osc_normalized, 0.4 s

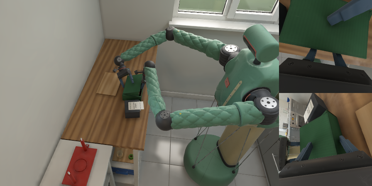R 805 -352 77, -28 76 -58, 77 -19 -61, 90. L 687 -324 84, 23 -6 -97, -24 -97 0, 50. Base. Camera 836 855 1274, -7 -67 -73, -99 10 0

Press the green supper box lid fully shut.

[-0.004, 0.001, -0.010, 0.002, -0.024, -0.003, -0.63, -0.056, 0.017, 0.027, 0.000, 0.000, 0.000, 0.09, 0.000, 0.000, 0.000]
